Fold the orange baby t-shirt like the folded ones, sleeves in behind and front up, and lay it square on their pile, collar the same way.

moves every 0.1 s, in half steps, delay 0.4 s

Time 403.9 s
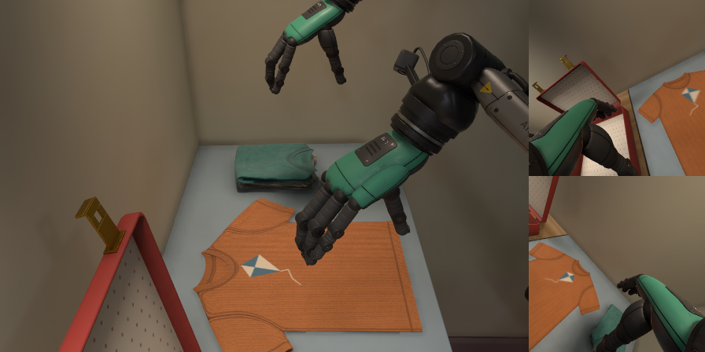C532 R514591472500600500402500481096t515488623i521606624m504606625r487607622l472604602e613537515 L520599375500600500598500520096t515512623i521394624m504394625r487393622l472396602e579570303

hold
R499502496500498500500 L501500502500504500500
R494504489500494500500 L504502505500510500500m500501500r500501500
R492508484500490500500t500501500i500499500m500499500r500499500 L508506506500514500500t500499500i500501500l500501500
R490508482500488500500 L509508508500518500500
R491510479500488500500t500504501i500498501m500498500l500499500 L509508511500520500500t500496501i500502501m500502500
R489510478500486500500t500502501i500498501m500497500r500497500l500498501 L509508511500522500500t500498501i500502501m500503500r500503500l500501501
R487512475500484500500t500500501i500499500m500499500r500499500l500499500 L510508510500522500500t500500501i500501500m500501500r500501500l500500501
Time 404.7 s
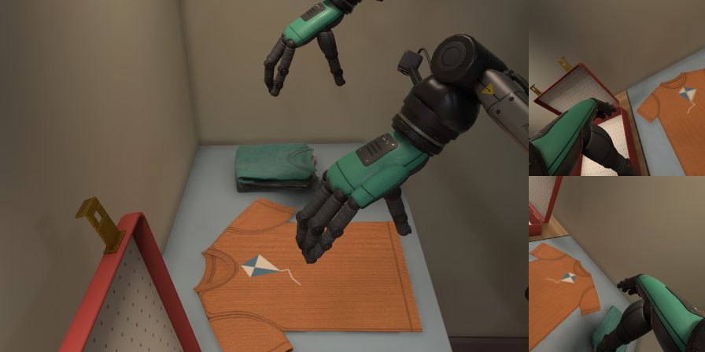C532 R513592470500600500402500478096t515488623i521606624m504606625r487607622l472604602e612538515 L521599375500600500599500515096t515512623i521394624m504394625r488394622l472396602e579570303

R486512473500484500500t500500501i500499500m500499500r500498500l500498502 L512508511502524499500t499500500i500501500m500501500r500502500l500501501
R486514473500484500500r500501500 L511508514502526499500r499500500
R486516473498482501500i500503499r500499500l500502499 L511510514501528502500t500499500i500497499r500501500
R484516472498482501500i500504499m500499500l500501500 L513512513501530502500i500496499
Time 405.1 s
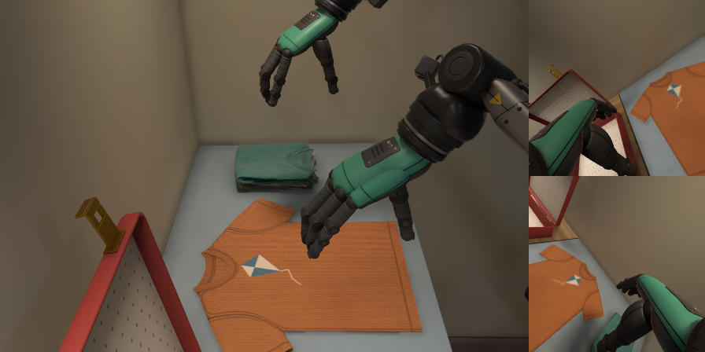C532 R511594466501600500405501468096t515491624i521603625m504604625r488604622l472603603e608544516 L523601377499600499600501500096t515509624i521397625m504397625r488396622l472397603e581572301

R483514467500480500500t500501500i500505499r500499500l500502499 L513512513500530500500t501499501i500495499m500501500
R484514464500480500500t500503501i500503499r500499500l500498501 L514510514500530500500t500497501i500497499r500501500l500501501
R482516463498480501500t500507501i500499500m500498500r500498500l500498501 L513512515500532500500t500493502i500501500m500502500r500502500e507502489
R481518464498480501500t500501500i500501500m500499500 L514512517502532499500t499500500i500499500m500501500
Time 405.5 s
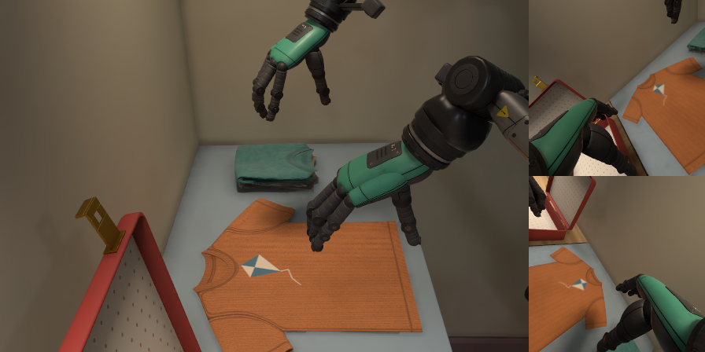C532 R508598460501600500410501457095t515491624i521599626m504603625r488603622l472603603e602551516 L525604380499600500598501481096t515509624i521401626m504397625r487397622l472398603e582574299

R482518466498478501500t500503501i500501500m500499500r500498500l500501500 L514512517502532499500t500497501i500499500m500502500r500502500l500501501
R481518464498478501500t500497499m500498500r500499500l500501500 L516512516500534500500t500502499l501500500
R481518464498478501500t500501500i500502499m500499500r500499500 L516512516500534500500t500499500i500498499r500502500l500502501
R482518463500478500500t500507501i500499500m500498500r500499500l500499500 L516512516500534500500t500493501i500503501m500503500r500501500
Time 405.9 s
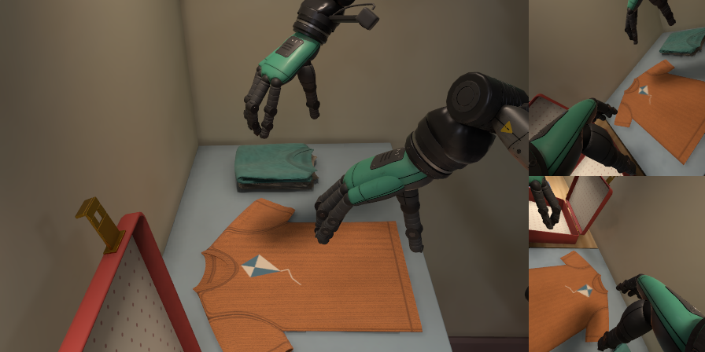C532 R504601453501600500417501444089t515496625i521599626m504602625r488602622l472599605e595542511 L528606383499600499591500459090t515505625i521401626m504398625r487398622l472399604e584575297

R482518463500478500500t499500500i500497500m500498500 L514514517503534500500t500500499i500503499m500502500r500501500
R481518464498478501500t500501500i500498500r500499500 L514514517503534500500t500499500i500502500r500501500
R481518464498478501500t500505500i500497501m500498500r500498500l499501500 L514512517500534500500t500494500i500503500m500503500r500502500l500501501
R482518466498478501500t500497499i500501500m500499500 L516512516500534500500t500501500i500499500m500501500
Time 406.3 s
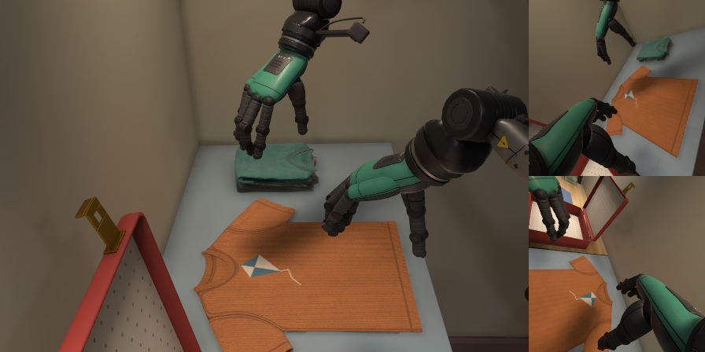C532 R500605445501600500427501431090t515496625i521601626m504600625r488600622l472599605e587539506 L531609387500600499578500438090t515504625i521399626m504400625r488400622l472400605e585577296

R482516466498480501500t500502500i500497500m500498500r500498500 L516512516502534499500t500498500i500502500m500501500r500502500l500502501
R485516466498480501500t500497499i500500499 L514512517500532500500t500504499i500501499r500501500e496502508
R485516466500480500500t500501500i500501500r500498500l500499500 L513512515500530500500t500499500i501500500m500501500r500501500
R485516469500480500500t500507500i500499500m500497500 L513510515500530500500t500494500i500502500m500503500r500501500
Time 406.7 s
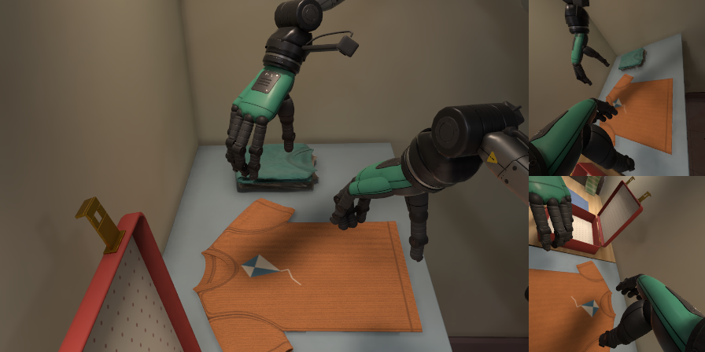C532 R496609438501600500439501420082t515501625i521598626m504598625r488598622l472597606e579539501 L534612390499600500560500420081t515499625i521403626m504403625r488402622l472401605e585579297

R485516469498482501500t500501500i500499500m500499500 L513512513502530499500t500499500i500502500m500501500r500502500l500501500
R486514470498482501500t500504500i500496500m500498500 L513510513500528500500t500496500i500504500m500502500r500501500
R487514472500482500500t500496499i500501499l500499501 L513510513500526500500t500503499i500499500m500501500r500501500
R487512475500484500500t500498500i500501500r500499500 L511508514500524500500i500499500
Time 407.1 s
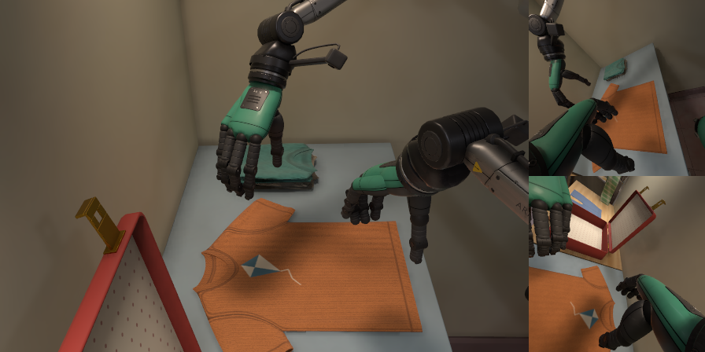C532 R492612431501600500452501412084t515499625i521598626m504596625r488596622l472596606e571541495 L537615394500600500540500408082t515500625i521403626m504404625r488403621l472403606e584580298

R487512475500486500500t500497500i500499500r500498500 L510508512500522500500i500500499r500501500l499497499
R487512477500486500500 L509508511500522500500i500501500
R488510479498488501500t500499500i500501500 L510508510502520499500i500501500r500501500l500498499
R490510482498490501500i500501500 L508506509502518499500
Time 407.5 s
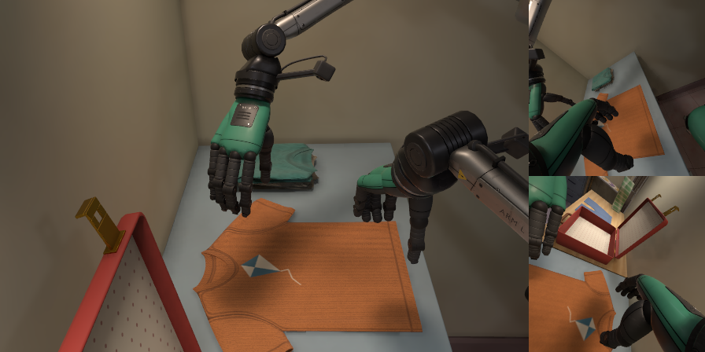C532 R489616425501600500464500407079t515501625i521596625m504594625r488596622l472596606e565544489 L539617397500600500520500402077t515498625i521406626m504406625r488405621l473407608e583582301

R493508482500490500500t500505500i500498500m500498500 L506504508500516500500
R495506488501492502500t500501500i500498500m500499500 L505504506500512500500
R499502493t500503500m500499500
Rt500498500i500499500m500501500
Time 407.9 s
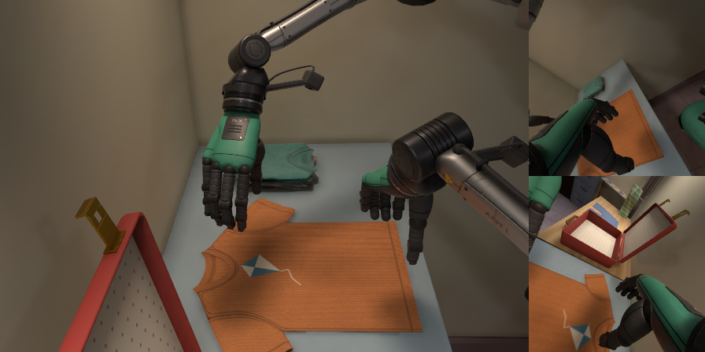C532 R486618420500600500473500404081t515499625i521596626m504594625r488594622l472595607e561548483 L541619399500600500505500400079t515500624i521406625m504406625r488406621l472405607e582584304

Ll500501500
hold
Ll500499500
hold
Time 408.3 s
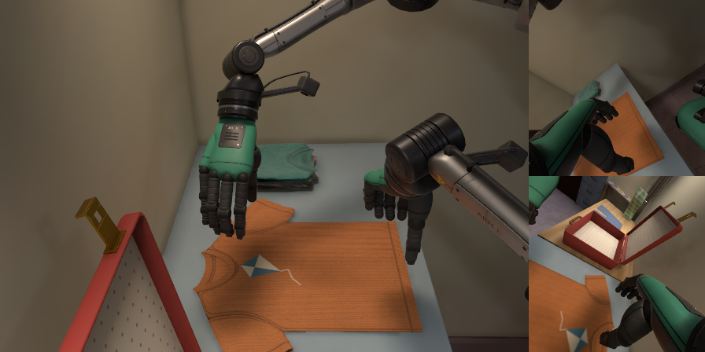C532 R485619418500600500478500403077t515502625i521594626m504593625r488594622l472595607e559549480 L542619400500600500498500400079t515500624i521407625m504406625r488406621l473405607e581584306

hold
B501501498
Ll500501500 B503501496
B504501495
B504502495
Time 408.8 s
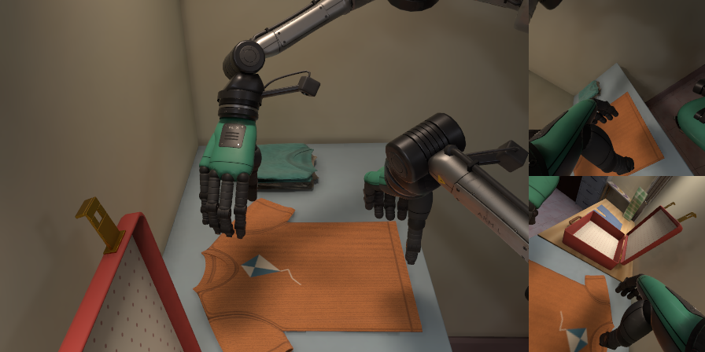C532 R486619418500600500477500403079t515500625i521593626m504594625r488594622l472595607e559549480 L542619400500600500498500400079t515500624i521407625m504406625r488406621l473404607e581584306

Ll500501501 B505503493
B506503492
L502498499l500501500 B507503491
Ll500499500 B508503490
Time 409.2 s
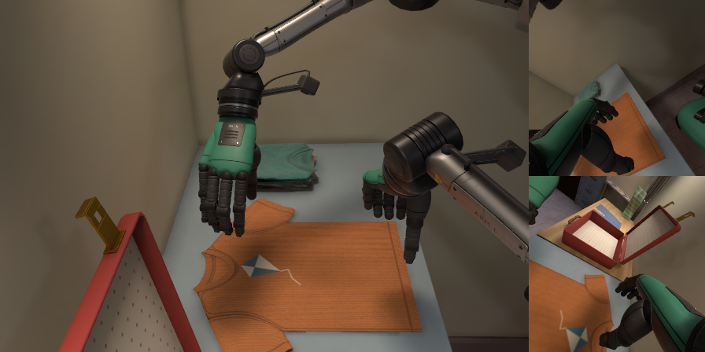C532 R485619419500600500477500403079t515500625i521593626m504594625r488594622l472595607e558549481 L541619400500600500498500400079t515500624i521407625m504406625r488406621l473406607e580584306

B508503489
Ll500500501 B509504488
Ll499500500 B509504488
Ll499500500 B510504487
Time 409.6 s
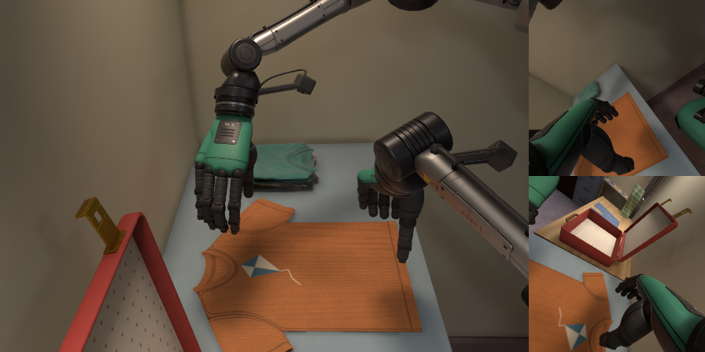C532 R483619420500600500474500403079t515500625i521593626m504594625r488594622l472595607e558549481 L539619401500600500495500400079t515500624i521407625m504406625r488406621l473407608e576584306

Ll500498499 B510504487
B510505486
Ll500498499 B510505487
B510505487
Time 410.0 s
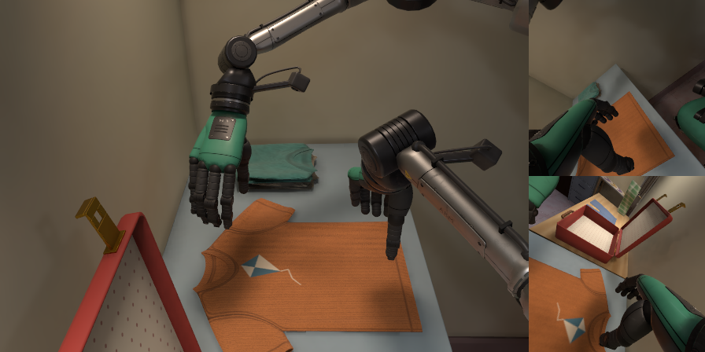C532 R481619424500600500471500404079t515500625i521593626m504594625r488594622l472595607e558549481 L536619402500600500492500400079t515500624i521407625m504406625r488406621l473407608e569584306

B510504487
B510504486
B510504487
B509504488
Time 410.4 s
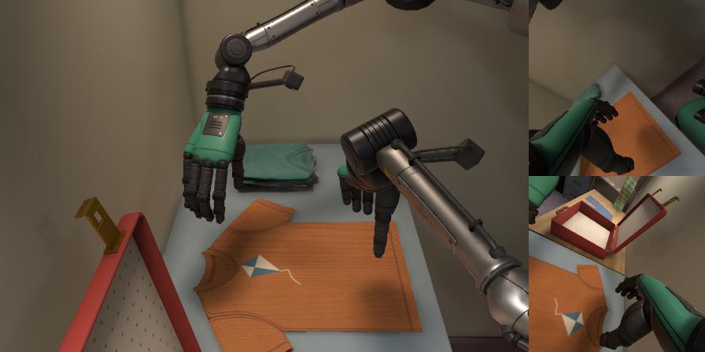C532 R478619428500600500467500405079t515500625i521593626m504594625r488594622l472595607e558549482 L533619404500600500488500401079t515500624i521407625m504406625r488406621l473408608e562584306

B508504489
B508504489
B507503490
B507503491
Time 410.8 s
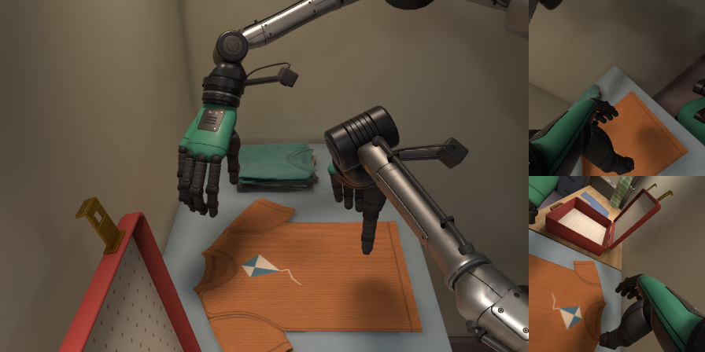C532 R476619431500600500464500407079t515500625i521593626m504594625r488594622l472595607e557549483 L529619406500600500484500401079t515500624i521407625m504406625r488406621l473408608e555584307

B506502492
B505502493
B504502495
B503502496
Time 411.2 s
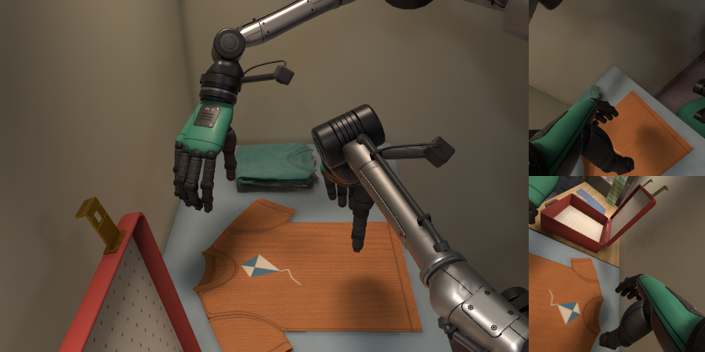C532 R474619434500600500461500408079t515500625i521593626m504594625r488594622l472595607e557549484 L527619407500600500481500402079t515500624i521407625m504406625r488406621l473408608e549584308

B502501497
hold
hold
hold
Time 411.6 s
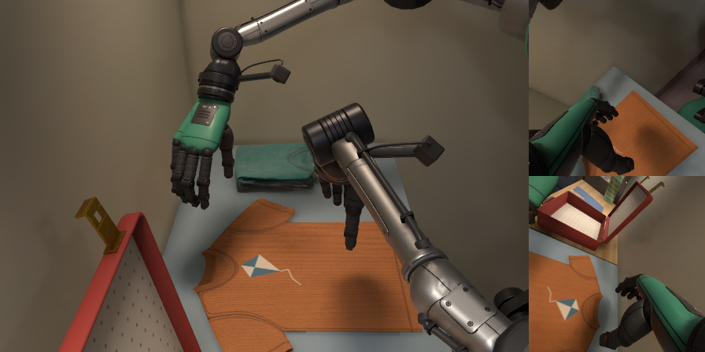C532 R473619437500600500459500409079t515500625i521593626m504594625r488594622l472595607e557549484 L525619408500600500479500402079t515500624i521407625m504406625r488406621l473408608e546584308

hold
hold
hold
hold
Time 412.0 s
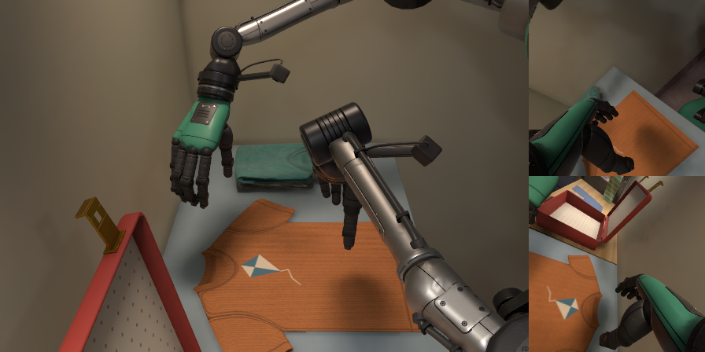C532 R473619437500600500458500409079t515500625i521593626m504594625r488594622l472595607e557549484 L525619409500600500479500402079t515500624i521407625m504406625r488406621l473408608e545584308

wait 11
L507506499500498500500t500498500i500501500m500502500r500502500l499498499
L516514497t500497500i500503500m500503500r500503500l499499500
L522520495500496500500t500495500i500502500m500501500
L523520494500494500500t500490500i500505500m500502500r500503500l499500500
L526524494500494500500t500498500i500501500m500501500l500501500
L528528493500494500500t500493500i500505500m500504500r500504500l500503501
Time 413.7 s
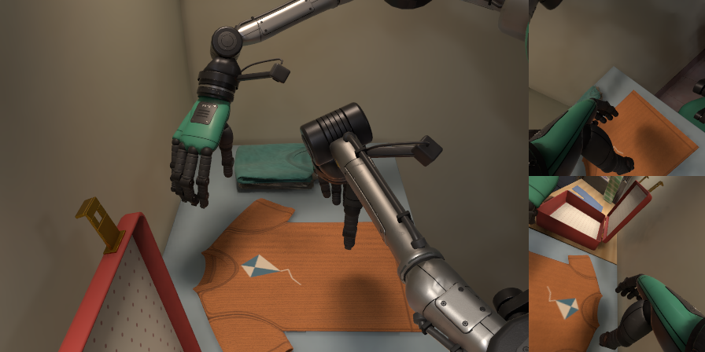C532 R473619437500600500458500409079t515500625i521593626m504594625r488594622l472595607e557549484 L525620408500600500479500402078t515500624i521407625m504407625r488406621l473409608e545584308

L531530493500494500500t500501500i500502500m500502500r500502500
L532530492500494500500t500497500m500501500r500504500l500504501
L533530493500494500500t500490500i500505500m500503500
L533532493500494500500t500498500m500505500r500505500l500504500
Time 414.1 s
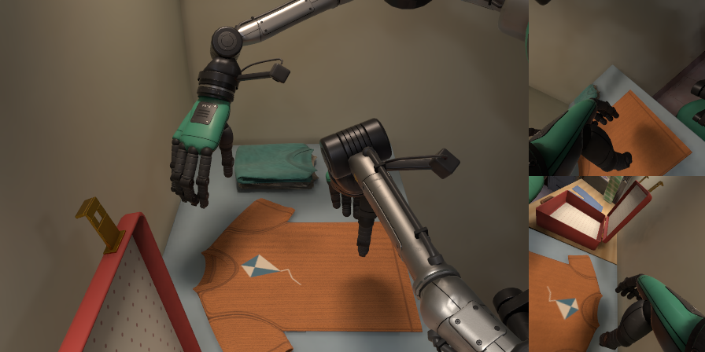C532 R473619437500600500458500409079t515500625i521593626m504594625r488594622l472595607e557549484 L530624407500600500483500402067t515492624i521411625m504409625r488410621l472409609e547587305

L532530495500494500500m500505500
L529528494500494500500t500502500i500502500m500505500r500504500l500503499
L528526493500494500500t500497500m499500500
L526524494500494500500t501491500i500504500m499500500r500502500l500502500
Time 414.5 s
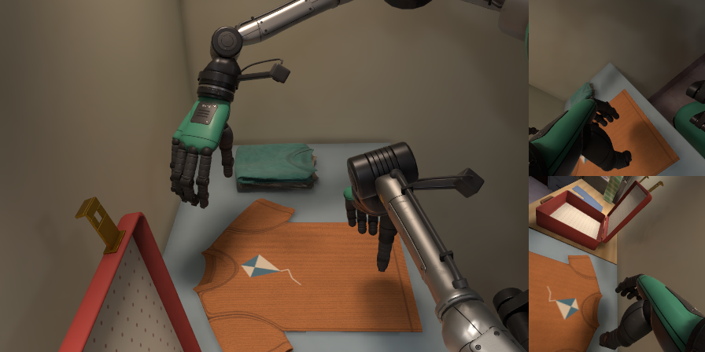C532 R473619437500600500458500409079t515500625i521593626m504594625r488594622l472595607e557549484 L536631406500600500487500401060t515488624i521415625m504412625r488414621l472413610e549590301

L522520495t500501500i500501500m500501500
L517516496500498500500t500495500i500504500m501504500
L509508498500498500500t500503500i501500500
L504504499t500502500i500499500m500502500
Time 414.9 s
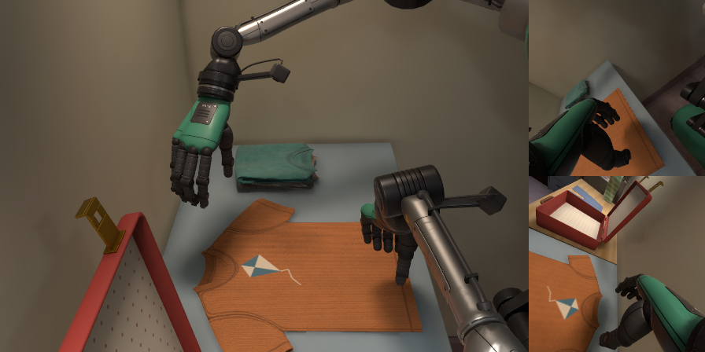C532 R473619437500600500458500409079t515500625i521593626m504594625r488594622l472595607e557549484 L543637405500600500492500400054t515487624i521419625m504417625r488419621l472418609e552593298

Li500499500
hold
hold
R501498504
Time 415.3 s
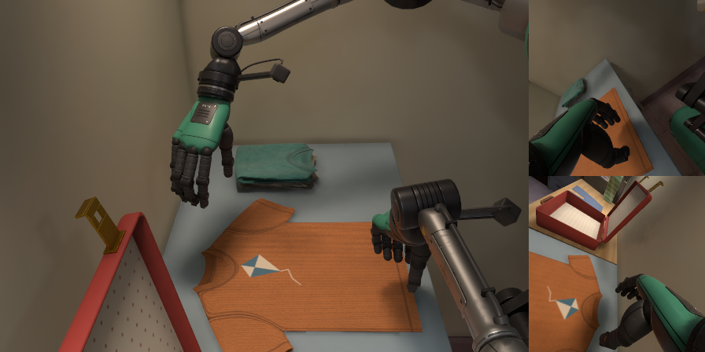C532 R473619437500600500458500409079t515500625i521593626m504594625r488594622l472595607e557549484 L546640404500600500494500400047t515482624i521422625m504420625r488420621l472419609e554595297

R506492513501500502500
R511486530501502504500
R519480542501502507500
R526474554501502507500
R534470560500502510500
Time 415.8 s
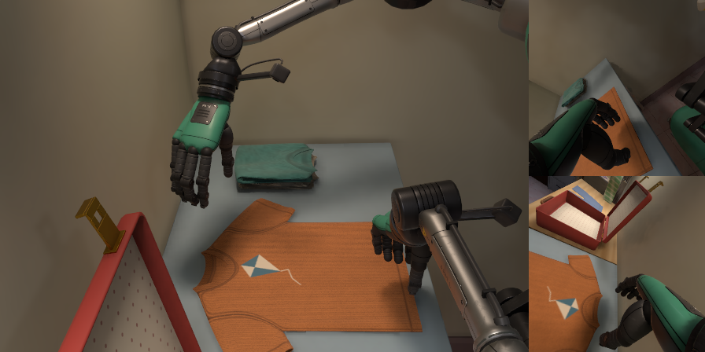C532 R473619437500600500459500409079t515500625i521593626m504594625r488594622l472595607e557549484 L546641404500600500494500400050t515486624i521421625m504420625r488420621l472419609e554595297

R541468565500504513500
R548466561499504514500
R554464556497502515500
R561466548497500518500
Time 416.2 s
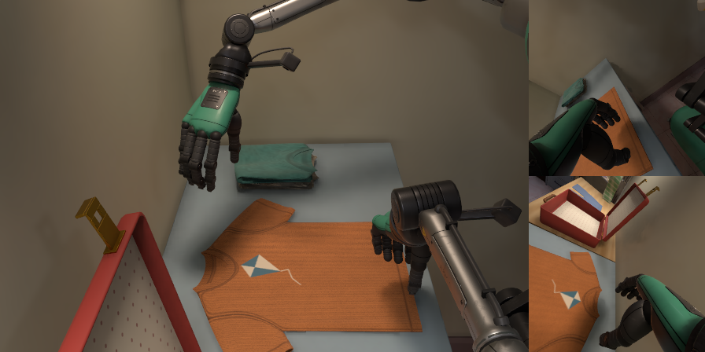C532 R476615445495600501457499410079t515500625i521593626m504594625r488594622l472595607e564547491 L546641404500600500494500400050t515486624i521421625m504420625r488420621l472419609e554595297

R563466536494500521500
R562466522492500522500
R560468510493500524500
R557468497492498525500
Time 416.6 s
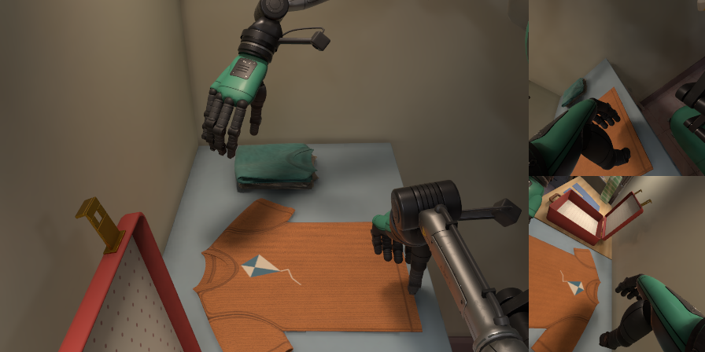C532 R486608458485599500456493411079t515500625i521593626m504594625r488594622l472595607e580548502 L546641404500600500494500400050t515486624i521421625m504420625r488420621l472419609e554595297

R553466485490496526500
R546466477490496526500e567570499
R541466474490498526500e556570493
R534468472492498525500e548566489
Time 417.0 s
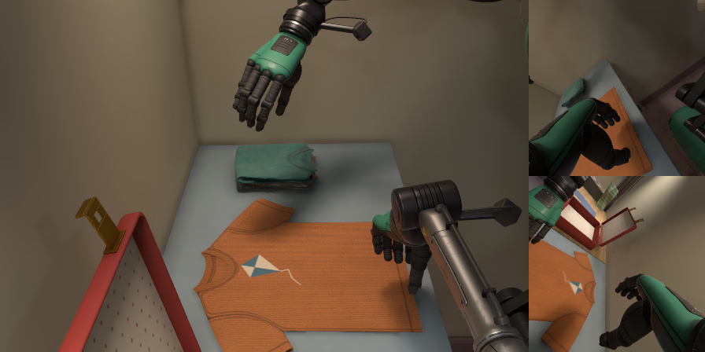C532 R498601463468595496458482411079t515500625i521593626m504594625r488594622l472595607e601558511 L546641404500600500494500400050t515486624i521421625m504420625r488420621l472419609e554595297

R530472473494498521500e533556486
R522476477494498515500e524546488
R516482482495498512500e514534489
R508488488496498508500
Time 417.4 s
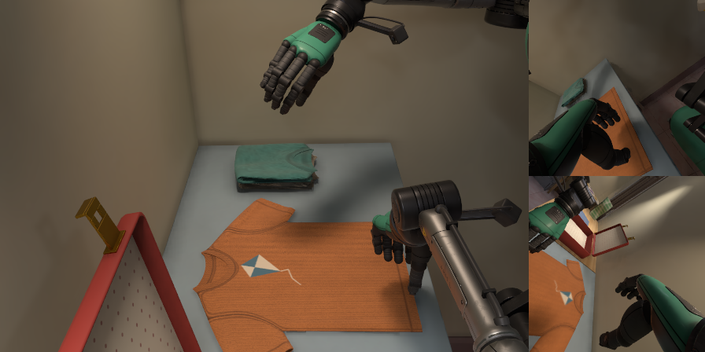C532 R507594459450586489464468412079t515500625i521593626m504594625r488594622l472595607e616573511 L546641404500600500494500400050t515486624i521421625m504420625r488420621l472419609e554595297

hold
R502498499
hold
hold
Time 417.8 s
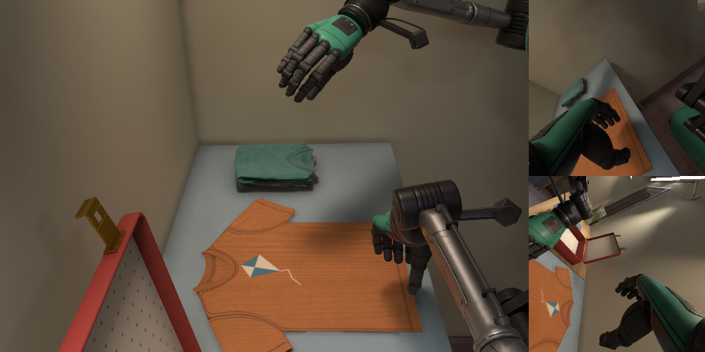C532 R512588453440578484470460413079t515500625i521593626m504594625r488594622l472595607e621583508 L546640404500600500494500400050t515486624i521421625m504420625r488420621l472419609e554595297

hold
R500502503
R497504505499502498500
R492508512497504497500e497512497
R488514520496506495500e495520494
R483520527493506495500e494526492
R477528529492508494500e490532490
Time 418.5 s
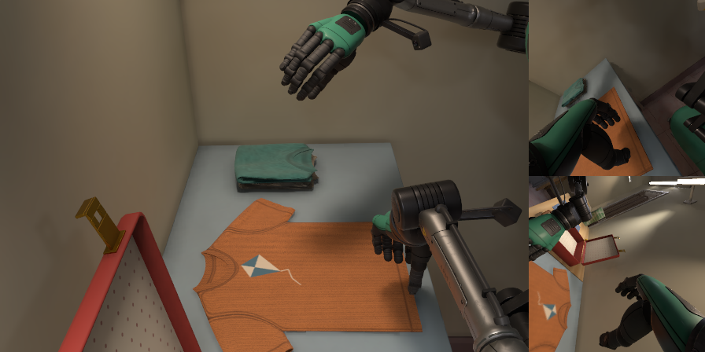C532 R512588453439577484471459413079t515500625i521593626m504594625r488594622l472595607e622584508 L546641404500600500494500400050t515486624i521421625m504420625r488420621l472419609e554595297

R475536529491508492500e484538487
R472542526488508489500e479540484
R468550518487506487500e472544482
R462558508486504486500e464546478
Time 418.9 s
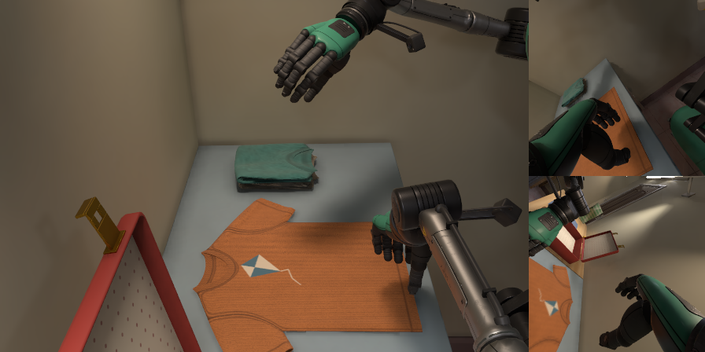C532 R510591457440579483467457416079t515500625i521593626m504594625r488594622l472595607e621587507 L546641404500600500494500400050t515486624i521421625m504420625r488420621l472419609e554595297

R459564495487500485500e456548474
R457566479489498483500e447544471
R455568462490494482500e439540467
R454564444490490482500e429534465
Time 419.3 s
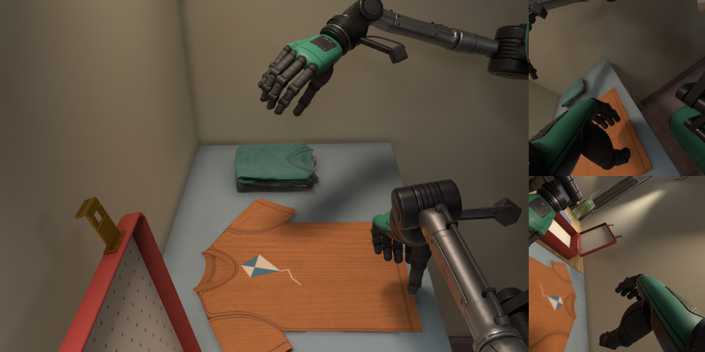C532 R504600462446581480459453421079t515500625i521593626m504594625r488594622l472595607e616596504 L546640404500600500494500400050t515486624i521421625m504420625r488420621l472419609e554595297

R454560429495484481500e423528463
R456556415500482482500e417518459
R458548408504480483500e416508458
R462540404509478485500e416498458
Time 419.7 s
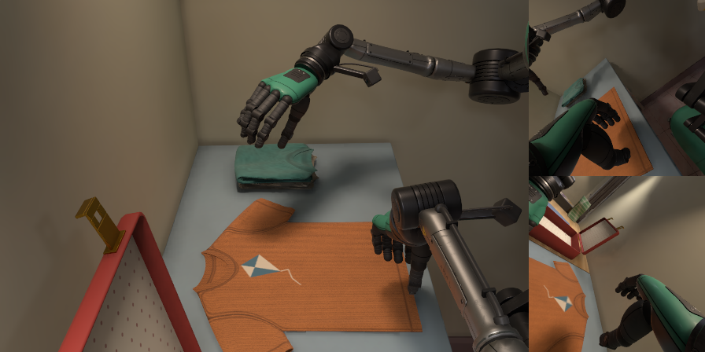C532 R495614457457586472455452425079t515500625i521593626m504594625r488594622l472595607e605605498 L546640404500600500494500400050t515486624i521421625m504420625r488420621l472419609e554595297

R466534406513476487500e416490458
R471526412517476489500e420480460
R475518422521478491500e426472460
R479514434523480494500e433468462
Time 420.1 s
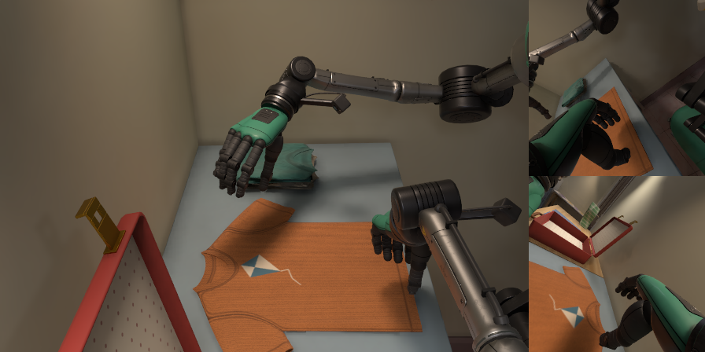C532 R487626440473590466459458419079t515500625i521593626m504594625r488594622l472595607e588609489 L546640404500600500494500400050t515486624i521421625m504420625r488420621l472419609e554595297

R481508446525482495500e441466466
R483504457523486497500e449464470
R485500469522488498500e457464473
R487498477520490499500e465468477
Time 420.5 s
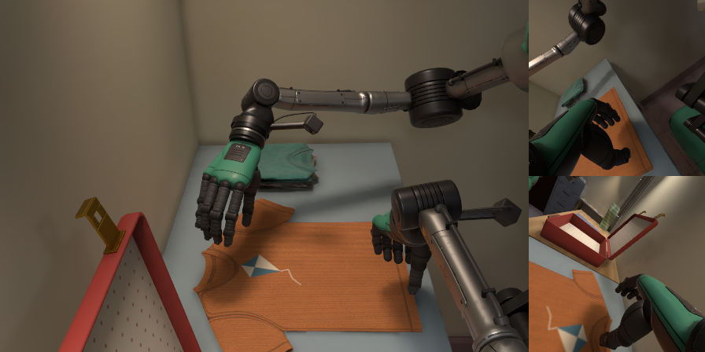C532 R481633422487596474470471409079t515500625i521593626m504594625r488594622l472595607e570605480 L546641404500600500494500400050t515486624i521421625m504420625r488420621l472419609e554595297

R490498485518492500500e472474482
R491498492514494501500e479480487
R493496495508496501500
hold
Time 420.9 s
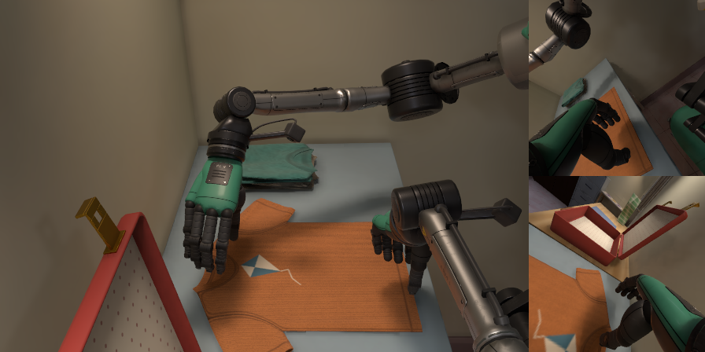C532 R477635413493599490481488403079t515500625i521593626m504594625r488594622l472595607e559597473 L546640404500600500494500400050t515486624i521421625m504420625r488420621l472419609e554595297

hold
hold
hold
R499506498t500501500i500499500m500498500r500498500l500498501 L500502500
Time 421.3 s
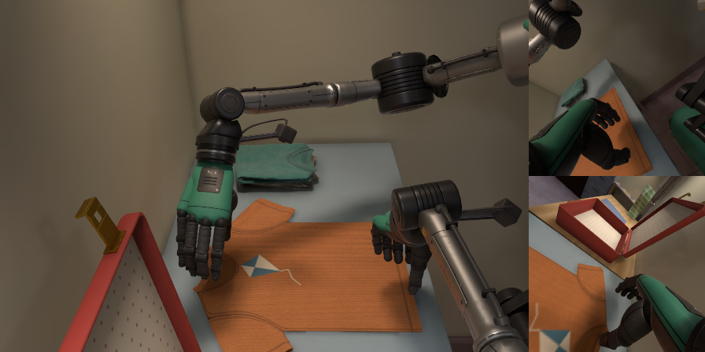C532 R475635411493600500485499401079t515500625i521593626m504594625r488594622l472595607e554593470 L546641404500600500494500400050t515486624i521421625m504420625r488420621l472419609e554595297

R499512496502500499500t500503500m500499500r500496500l501496501 L500506500
R498516494t500514501i500494501m500496500 L500510500
R496518493500498500500t500502500i500496500m500495500r500496500l500497501 L500512500
R498522491t500501499m500495500r500496500l500498501 L500512500
R499524493500498500500t500498499i500499499m500495500r500495500l500495501 L500512500
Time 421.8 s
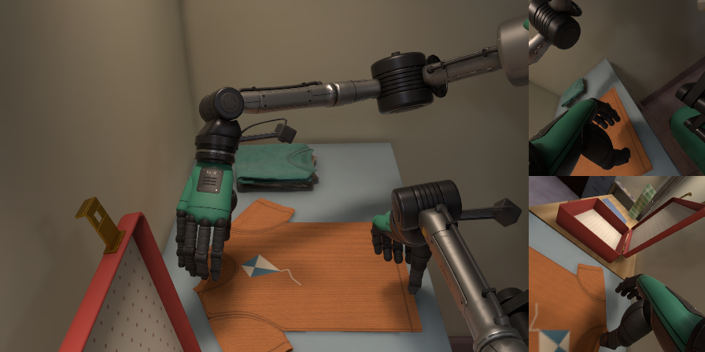C532 R475635411493600500485499401078t515500625i521593626m504593625r488594622l472595607e554593470 L546641404500600500494500400050t515486624i521421625m504420625r488420621l472419609e554595297

R498524494500498497500t500502499i500497499m500495500r500495500 L503514500
R498524494500498497500t500504500i500496500m500495500r500495500l500495500 L503516500
R498524494t500505500i500495500m500495500r500496500l500497500 L500516500
R499526498500498500500t500505500i500495500r500497500l500497500 L500516500
